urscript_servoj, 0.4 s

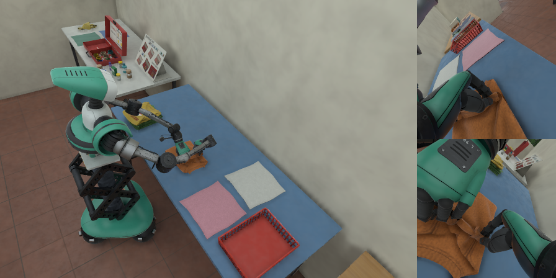R joints 61 41 -54 60 98 -79 -81, 556 -249 50, 0 -2 -100, 2 100 -2, 1, tips 16 35 125, 22 51 126, 9 52 126, -13 47 122, -28 49 109. L joints 65 -7 -78 65 72 -53 -25, 421 -251 50, -1 -4 -100, -4 100 -4, 1, tips 15 -37 125, 22 -54 126, 5 -54 126, -13 -48 122, -27 -49 110. Torso joints 262. Base. Camera -155 -1251 1395, 44 56 -70, 83 -56 7
servoj([1.0683, 0.7131, -0.9480, 1.0553, 1.7086, -1.3841, -1.4149]) # right
rq_move(253) # right
set_thumb([0.016, 0.035, 0.125]) # right
set_index([0.022, 0.051, 0.126]) # right
set_middle([0.009, 0.052, 0.126]) # right
set_ring([-0.013, 0.047, 0.122]) # right
set_little([-0.028, 0.049, 0.109]) # right
servoj([1.1380, -0.1183, -1.3684, 1.1288, 1.2516, -0.9225, -0.4296]) # left
rq_move(252) # left
set_thumb([0.015, -0.037, 0.125]) # left
set_index([0.022, -0.054, 0.126]) # left
set_middle([0.005, -0.054, 0.126]) # left
set_ring([-0.013, -0.048, 0.122]) # left
set_little([-0.027, -0.049, 0.110]) # left
set_torso([0.262])
set_base([0.000, 0.000, 0.0000])

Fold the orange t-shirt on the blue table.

servoj([1.0709, 0.7173, -0.9450, 1.0449, 1.7105, -1.3904, -1.4275]) # right
rq_move(255) # right
set_thumb([0.021, 0.077, 0.102]) # right
set_index([0.018, 0.027, 0.114]) # right
set_middle([0.005, 0.039, 0.119]) # right
servoj([1.1639, -0.1401, -1.4000, 1.0964, 1.2841, -0.8986, -0.4284]) # left
rq_move(255) # left
set_thumb([0.021, -0.078, 0.102]) # left
set_index([0.019, -0.030, 0.114]) # left
set_middle([0.005, -0.042, 0.120]) # left
set_ring([-0.013, -0.047, 0.122]) # left
set_torso([0.261])
set_base([0.000, 0.000, -0.0001])
